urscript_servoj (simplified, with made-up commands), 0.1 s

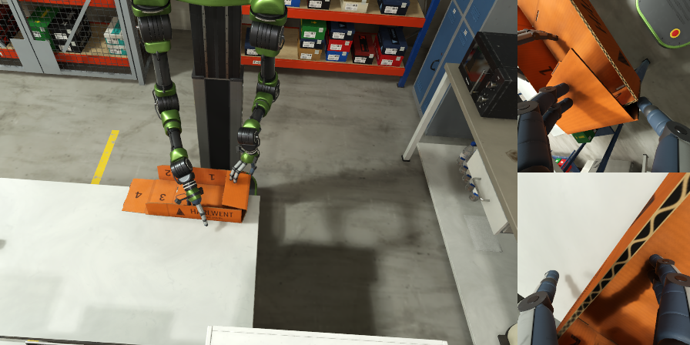R joints -19 -3 85 27 -31 147, 511 -35 837, 21 15 -97, -79 -56 -26, 126, tips 0 -75 146, 12 71 147, -12 71 147. L joints -14 -24 120 -11 -104 -33, 346 151 914, 39 -28 -88, -59 65 -47, 94, tips 0 57 145, 12 -56 146, -12 -52 147. Torso joints 758. Base. Camera 1489 194 2354, -63 2 -77, -4 100 5
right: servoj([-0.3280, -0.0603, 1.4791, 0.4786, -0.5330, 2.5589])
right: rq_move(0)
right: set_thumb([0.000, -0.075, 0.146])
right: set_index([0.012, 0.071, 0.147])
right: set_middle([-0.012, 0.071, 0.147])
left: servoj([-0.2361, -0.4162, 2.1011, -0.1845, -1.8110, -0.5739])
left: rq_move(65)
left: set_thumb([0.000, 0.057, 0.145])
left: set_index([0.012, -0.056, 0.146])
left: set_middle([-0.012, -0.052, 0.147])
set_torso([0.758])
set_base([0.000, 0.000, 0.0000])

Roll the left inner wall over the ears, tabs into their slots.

right: servoj([-0.3281, -0.0780, 1.4548, 0.5735, -0.4715, 2.4578])
right: set_index([0.012, 0.070, 0.148])
right: set_middle([-0.012, 0.076, 0.146])
left: servoj([-0.2105, -0.3830, 2.0892, -0.2089, -1.8078, -0.7100])
left: rq_move(101)
left: set_thumb([0.000, 0.050, 0.147])
left: set_index([0.012, -0.052, 0.147])
left: set_middle([-0.012, -0.048, 0.148])
set_torso([0.757])
set_base([0.000, 0.000, -0.0003])
